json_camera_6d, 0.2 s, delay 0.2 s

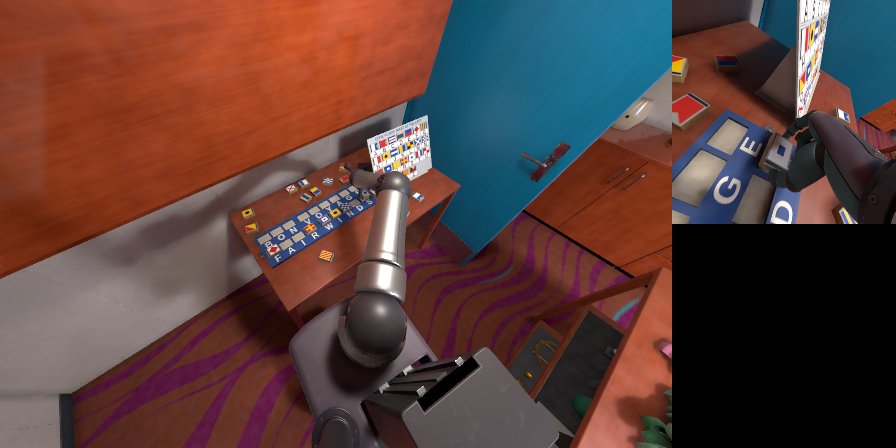R 152 -163 1176, -10 47 87, 79 -49 36, 33, tips 15 14 124, 15 80 125, 6 45 63, -10 42 56, -22 42 51. Base. Camera 902, 0 -59 -81
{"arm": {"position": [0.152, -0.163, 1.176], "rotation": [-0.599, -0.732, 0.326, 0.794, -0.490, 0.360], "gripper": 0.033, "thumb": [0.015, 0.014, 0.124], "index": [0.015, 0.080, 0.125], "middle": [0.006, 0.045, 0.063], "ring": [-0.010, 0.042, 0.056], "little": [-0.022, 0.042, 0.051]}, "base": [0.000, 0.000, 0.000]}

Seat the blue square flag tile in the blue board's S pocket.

{"arm": {"position": [0.153, -0.154, 1.184], "rotation": [-0.592, -0.738, 0.323, 0.799, -0.487, 0.353], "gripper": 0.018, "thumb": [0.015, 0.028, 0.122], "index": [0.016, 0.067, 0.124], "middle": [0.006, 0.044, 0.063], "ring": [-0.011, 0.042, 0.056], "little": [-0.021, 0.041, 0.052]}, "base": [0.000, 0.000, 0.000]}
